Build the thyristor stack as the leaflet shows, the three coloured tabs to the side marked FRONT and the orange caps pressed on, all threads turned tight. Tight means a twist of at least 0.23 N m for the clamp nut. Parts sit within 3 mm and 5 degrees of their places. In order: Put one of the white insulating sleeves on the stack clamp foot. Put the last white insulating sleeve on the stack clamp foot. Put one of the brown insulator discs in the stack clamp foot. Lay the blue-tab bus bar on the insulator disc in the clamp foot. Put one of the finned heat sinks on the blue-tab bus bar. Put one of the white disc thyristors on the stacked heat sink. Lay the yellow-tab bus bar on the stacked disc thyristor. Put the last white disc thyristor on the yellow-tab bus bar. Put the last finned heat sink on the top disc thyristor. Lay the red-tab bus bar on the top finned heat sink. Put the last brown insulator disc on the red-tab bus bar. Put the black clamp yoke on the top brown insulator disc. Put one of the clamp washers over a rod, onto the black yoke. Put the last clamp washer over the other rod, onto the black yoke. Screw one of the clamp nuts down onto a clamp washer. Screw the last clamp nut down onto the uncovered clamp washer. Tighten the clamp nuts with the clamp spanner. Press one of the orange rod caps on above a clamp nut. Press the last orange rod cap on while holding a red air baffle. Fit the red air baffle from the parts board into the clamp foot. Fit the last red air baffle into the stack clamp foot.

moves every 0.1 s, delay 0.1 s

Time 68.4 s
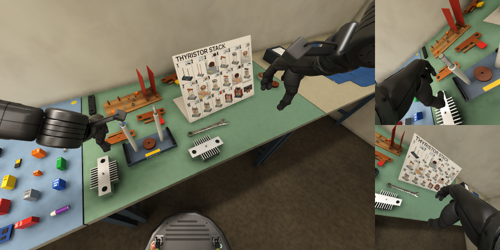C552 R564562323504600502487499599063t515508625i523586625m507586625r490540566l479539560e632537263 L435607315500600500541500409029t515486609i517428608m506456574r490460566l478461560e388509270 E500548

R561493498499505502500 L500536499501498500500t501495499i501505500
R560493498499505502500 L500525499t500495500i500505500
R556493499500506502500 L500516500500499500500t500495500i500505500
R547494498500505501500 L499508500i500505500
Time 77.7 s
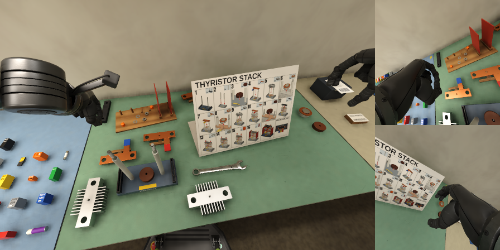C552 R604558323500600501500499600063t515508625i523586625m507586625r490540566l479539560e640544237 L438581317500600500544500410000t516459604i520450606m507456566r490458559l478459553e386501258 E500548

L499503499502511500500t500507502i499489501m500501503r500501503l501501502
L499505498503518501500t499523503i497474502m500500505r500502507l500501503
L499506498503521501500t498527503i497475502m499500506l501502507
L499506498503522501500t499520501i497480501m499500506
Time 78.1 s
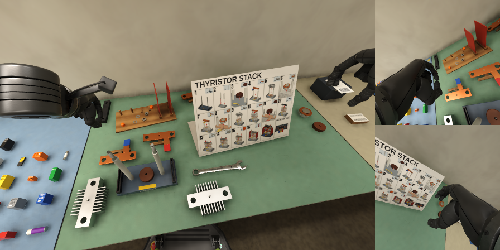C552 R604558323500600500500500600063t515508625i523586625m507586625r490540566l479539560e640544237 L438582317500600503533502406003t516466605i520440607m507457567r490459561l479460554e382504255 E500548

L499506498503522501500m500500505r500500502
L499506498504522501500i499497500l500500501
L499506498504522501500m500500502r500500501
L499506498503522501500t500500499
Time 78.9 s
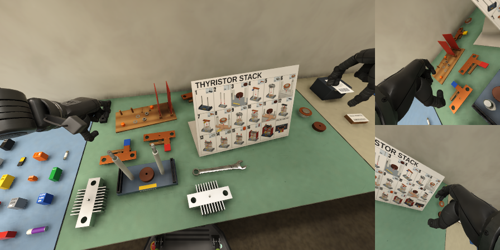C552 R604558323500600501500499600063t515508625i523586625m507586625r490540566l479539560e640544238 L438587316501599511476511403030t516484607i516421608m506457574r490460566l479461559e369526241 E500548

L498506499503522502500e490543484
L498506499503522501500e493550487
L498506499504522501500e497556490
L499506498504522501500e500551492
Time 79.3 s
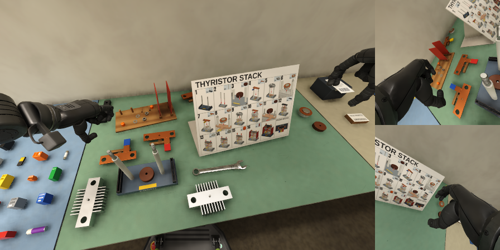C552 R604558323500600501500499600063t515508625i523586625m507586625r490540566l479539560e640544238 L437589315504599515450515415030t516484607i516422608m506457574r490460566l479461559e365542235 E500548

L499507498503522501500e502538496
L499506499503522501500
L499506499503522502500
L499506499504522502500
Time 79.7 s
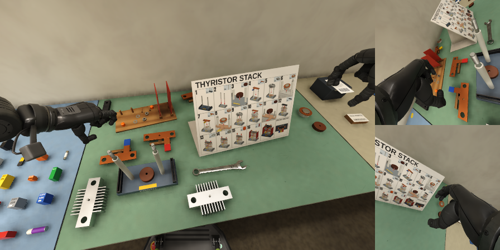C552 R604558323500600501501499600063t515508625i523586625m507586625r490540566l479539560e640544238 L437592315508598518426518436030t516484607i516422608m506457574r490460566l479461559e366558233 E500548

L498506499504522501500
L498507499504522501500
L499507499503522501500
L499506499503522501500
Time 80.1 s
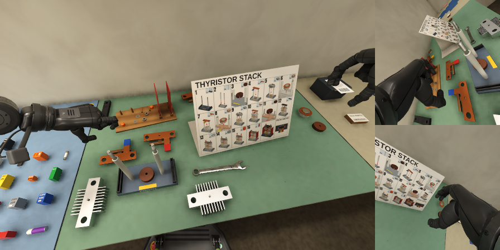C552 R604558323500600501500499600063t515508625i523586625m507586625r490540566l479539560e640544238 L437594314511597520412519457030t516484607i516422608m506457574r490460566l479461559e366559234 E500548

L499506499503522501500
L499506499504522501500
L499506499504522501500
L499506499503522501500
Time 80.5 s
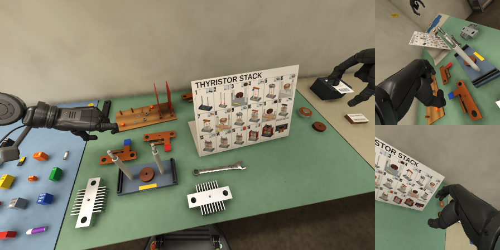C552 R604558323500600501500499600063t515508625i523586625m507586625r490540566l479539560e640544237 L437597314516597520403519485030t516484607i516422608m506457574r490460566l479461559e368568238 E500548

L499506499503521501500
L499506499503521502500
L499506499503522502500
L499506499503522501500
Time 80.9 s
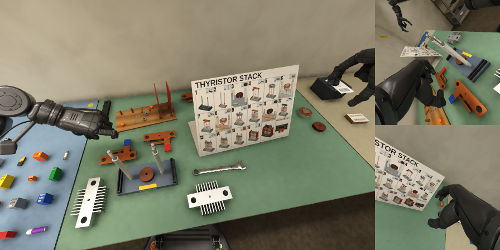C552 R604558323500600501501499600063t515508625i523586625m507586625r490540566l479539560e640544237 L437599313520596519403518514030t516484607i516422608m506457574r490460566l479461559e371576244 E500548

L499507500503522501500
L499507499503521501500
L499506499503521501500
L499506499504521501500
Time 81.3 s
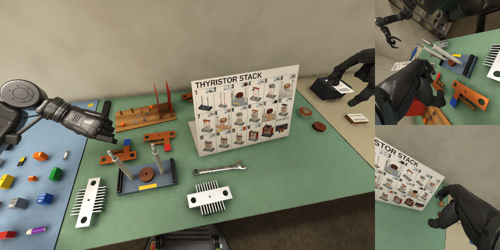C552 R604558323500600501501499600063t515508625i523586625m507586625r490540566l479539560e640544237 L437602313525595517412515545030t516484607i516422608m506457574r490460566l479461559e376582253 E500548

L499506499504522501500
L499506499503522502500e508500518
L499506499503522502500e503492517
L499508500503521501500e500486515
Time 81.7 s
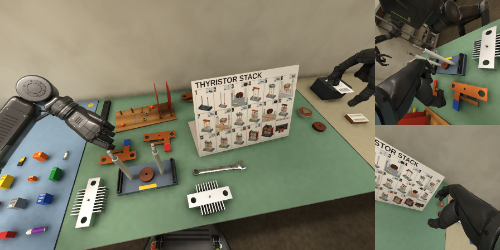C552 R604558323500600501500499600063t515508625i523586625m507586625r490540566l479539560e640544237 L437604312528595514426512566030t516484607i516422608m506457574r490460566l479461559e379584258 E500548

L498510499503521501500e500486514
L499512499503522501500e501486514
L499515499503522501500e502488514
L500521499504521501500e503490513
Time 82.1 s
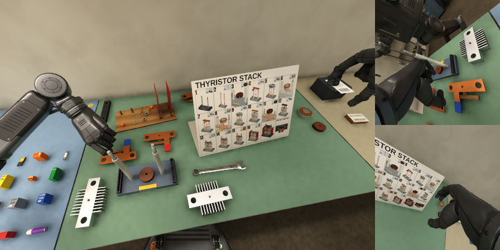C552 R604558323500600501501499600063t515508625i523586625m507586625r490540566l479539560e640544237 L436608312530595510448508585030t516484607i516422608m506457574r490460566l479461559e379578264 E500548

L499527500504521501500e503492512
L499530499503518501500e505497510
L499531500502514501500e506504507
L499526500501509500500
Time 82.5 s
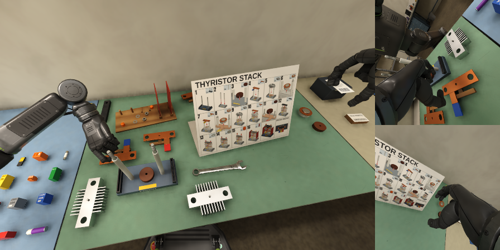C552 R604558323500600500501500600063t515508625i523586625m507586625r490540566l479539560e640544237 L436618311531595506473503596030t516484607i516422608m506457574r490460566l479461559e381575269 E500548

L500520499501505500500
L500510499501503500500
L500504499
hold
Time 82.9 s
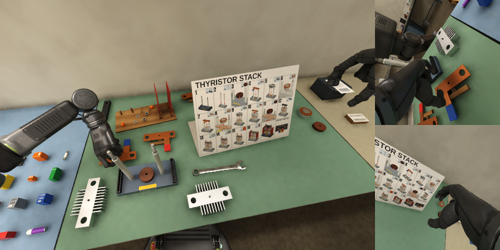C552 R604558323500600500500500600063t515508625i523586625m507586625r490540566l479539560e640544237 L436626311531595504482502598030t516484607i516422608m506457574r490460566l479461559e382578270 E500548

hold
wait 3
L499506501
L499514502
L500519501
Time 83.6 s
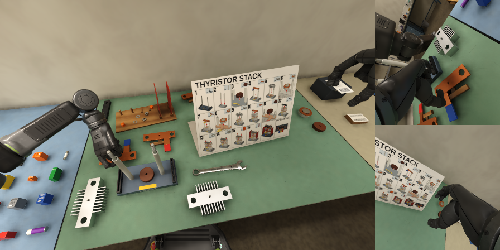C552 R604558323500600500501500600063t515508625i523586625m507586625r490540566l479539560e640544237 L436627311531595504482501598030t516484607i516422608m506457574r490460566l479461559e382578270 E500548

L500518500
L500514500
L499510500
hold
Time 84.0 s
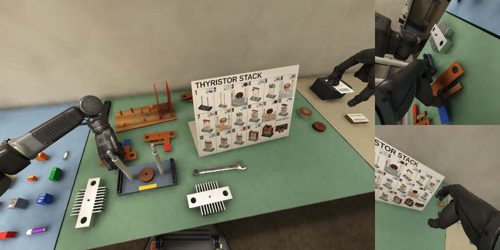C552 R604558323500600500501500600063t515508625i523586625m507586625r490540566l479539560e640544237 L436634312531595504482502598030t516484607i516422608m506457574r490460566l479461559e384581270 E500548

hold
L500500500
Lt500495500i501504500
hold
hold
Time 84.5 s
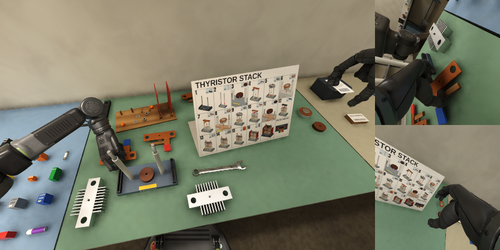C552 R604558323500600500501500600063t515508625i523586625m507586625r490540566l479539560e640544237 L436635312531595504482502598029t516483607i516422608m506457574r490460566l479461559e384581270 E500548

Lt500500499i500502499
Lt500495498i500506497m500500498r500499498l500499499
Lt501489497i502512495m500500497r500500497l501500497
Lt501485496i502514495m500500497r500500497l501500497
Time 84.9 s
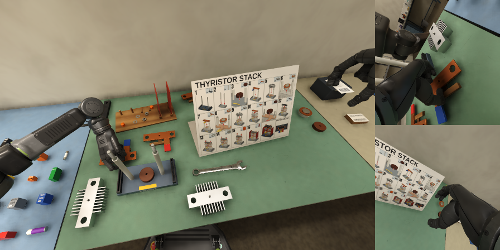C552 R604558323500600500501500600063t515508625i523586625m507586625r490540566l479539560e640544237 L436635312531595504482502598023t516480606i517427607m506457574r490460565l479461559e384581270 E500548

Lt501489497i501510497m500500497r500500497l501500497
Lt501492498i501507499m500500497r500500497l501500497
L500501499t500497499i500503500m500500497r500500497
L500503499t500498499i500501500m500500497r500500497l500500498
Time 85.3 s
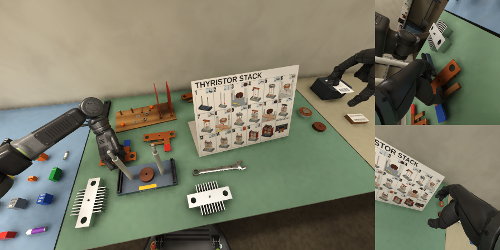C552 R604558323500600500500500600063t515508625i523586625m507586625r490540566l479539560e640544237 L436635312531595504482502598019t516477606i517430606m506457570r490460561l479461555e384581270 E500548

L500504500t500499499m500500497r500499497l500499498
Lt501495499i501504499r500499499l500499499
L500503499t501490497i502510496m500499498r499498499
Lt502485495i503515494m500499498l500499499
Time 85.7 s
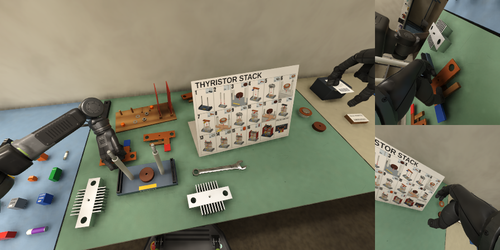C552 R604558323500600500500500600063t515508625i523586625m507586625r490540566l479539560e640544237 L436636312531595504482501598019t516477606i517430606m506456566r490459558l479460553e384582270 E500548

Lm500499498r499499498
Lt502483495i503517494m500499498r500499498
L499503499l500499499
L499499499m500500499r500499499
L499493499t501483494l500499499
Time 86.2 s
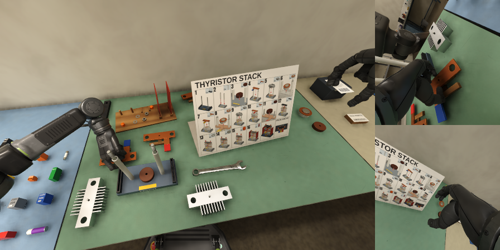C552 R604558323500600501500499600063t515508625i523586625m507586625r490540566l479539560e640544237 L436635312531595504482501598019t517477606i518430607m506455564r490458557l478459552e384582270 E500548

L499484500
L499475500
L499474500
L500480499
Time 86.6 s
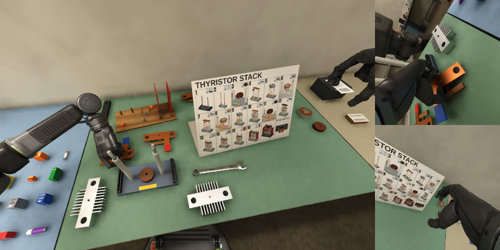C552 R604558323500600500501500600063t515508625i523586625m507586625r490540566l479539560e640544237 L436629312531595504482502598019t517477607i519431608m506455563r490457556l478458551e384580270 E500548

L500487500
L500493500
hold
L500498499
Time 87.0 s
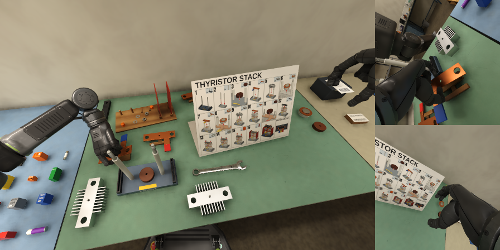C552 R604558323500600500500500600063t515508625i523586625m507586625r490540566l479539560e640544237 L436625312531595504482502598019t517477608i519431608m506455563r490457556l478458551e383578270 E500548

hold
hold
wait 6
L500489500e497489503
L500478500e494482503
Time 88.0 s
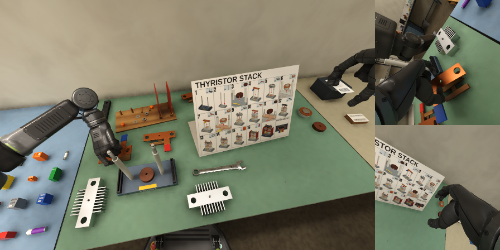C552 R604558323500600500500500600063t515508625i523586625m507586625r490540566l479539560e640544237 L436625312531595504482502598019t517477608i519431608m506455563r490457556l478458551e383577270 E500548

L500462500e493477504
L500453499t502482492i501515492m500500499e493474504
L500446500e494469506
L499444500e495467506
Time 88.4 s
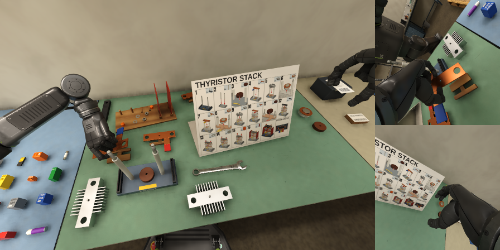C552 R604558323500600500501500600063t515508625i523586625m507586625r490540566l479539560e640544237 L436611312531595504482501598019t518477608i518431608m506455563r490457556l478458551e381570271 E500548

L499442500e497468506
L500442499e498471505
L500445499e500472506
L500449499e500472505
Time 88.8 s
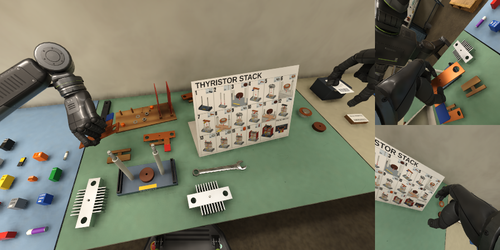C552 R604559323500600500500500600063t515508625i523586625m507586625r490540566l479539560e640544237 L436588312531595504482501598019t519477608i517431607m506455562r490457556l478458551e379556274 E500548

L499458500e501477504
L500468500e502482504
L500478500e502487503
L500486499e500490500
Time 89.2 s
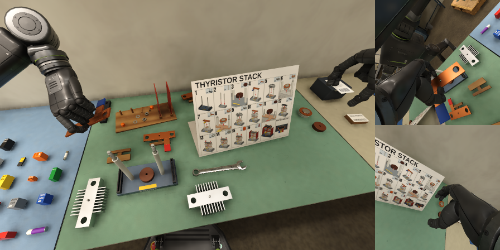C552 R604559323500600500500500600063t515508625i523586625m507586625r490540566l479539560e640544237 L436575312531595504482502598019t519477608i517431607m506455562r490457556l478458551e380549276 E500548

L499492499e500494500
L499496499t499482492e500497500
hold
hold
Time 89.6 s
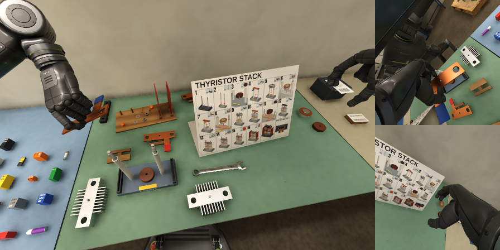C552 R604559323500600500500500600063t515508625i523586625m507586625r490540566l479539560e640544237 L436573312531595504482502598019t518477608i517431607m506455562r490457556l478458551e380547276 E500548

B498499503
B494495510
B487490522
B480485533
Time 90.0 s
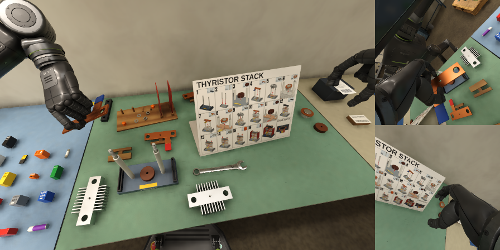C552 R604558323500600500501500600063t515508625i523586625m507586625r490540566l479539560e640544236 L436573312531595504482502598019t518477608i517431608m506455562r490457556l478458551e380547276 E500548

B473480544
L502497497 B468475553
B463470562
B459466570
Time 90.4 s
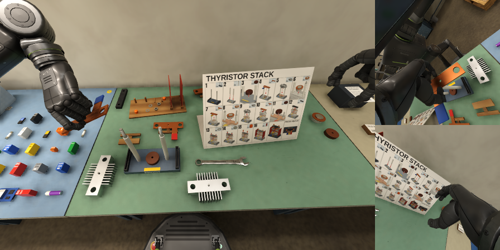C552 R604558322500600501501499600063t515508625i523586625m507586625r490540566l479539560e639544236 L437573311531595504482502598019t518477608i517431608m506455562r490457556l478458551e380547280 E500548

B456464575
B454462579
B453461582
B453461581
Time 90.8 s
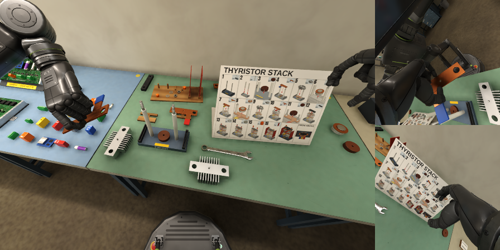C552 R604558323500600500500500600063t515508625i523586625m507586625r490540566l479539560e640544238 L437573312531595504482502598019t518477608i517431608m506455562r490457556l478458551e380547276 E500548

B454461580
B455462577
B458465572
B461469566
